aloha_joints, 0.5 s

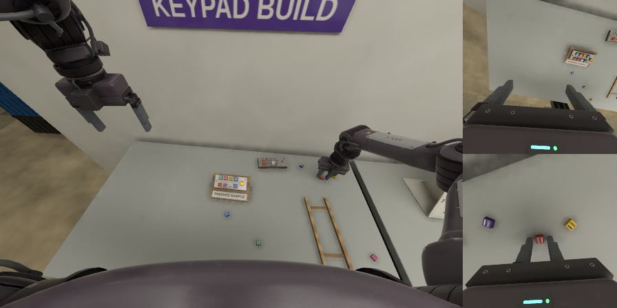R joints 85 50 -125 60 -54 15 -56, 525 -458 22, 0 0 -100, -30 -95 0, 30. L joints -17 141 35 108 -78 48 137, 432 274 432, 0 0 -100, 0 -100 0, 110. Torso joints 849. Base. Head 0 51. Camera 132 -1 694, 62 0 -78, 0 -100 0
[-0.290, 2.463, 0.604, 1.892, -1.365, 0.834, 2.397, 1.00, 1.490, 0.867, -2.184, 1.050, -0.936, 0.270, -0.979, 0.27, 0.849, 0.000, 0.000, 0.000, 0.001, 0.896]

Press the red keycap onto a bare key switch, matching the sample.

[-0.290, 2.462, 0.604, 1.894, -1.364, 0.833, 2.398, 1.00, 1.431, 0.857, -2.120, 1.006, -0.948, 0.252, -1.019, 0.27, 0.850, 0.000, 0.000, 0.000, 0.001, 0.896]
